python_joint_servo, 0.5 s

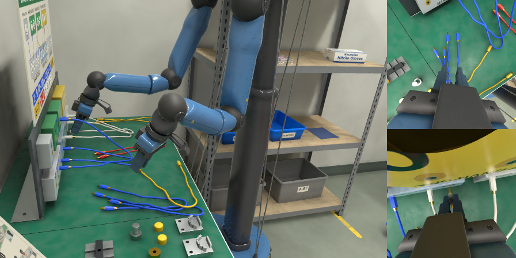R joints -12 16 82 -6 -74 13, 619 -119 70, 42 0 -91, -1 -100 0, 12. L joints 35 -2 118 28 -108 -67, 420 334 145, 34 -31 -89, -67 -74 0, 24. Torso joints 737. Base. Camera 528 1146 613, -29 -87 -39, -96 28 7
right.servo_j([-0.215, 0.283, 1.436, -0.097, -1.299, 0.227])
right.gripper.move(0.012)
left.servo_j([0.614, -0.039, 2.063, 0.485, -1.878, -1.170])
left.gripper.move(0.024)
torso.move(0.737)
base.move(0.000, 0.000, 0.000)

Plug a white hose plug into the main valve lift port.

right.servo_j([-0.208, 0.328, 1.369, -0.096, -1.279, 0.227])
right.gripper.move(0.000)
left.servo_j([0.611, -0.036, 2.059, 0.484, -1.876, -1.169])
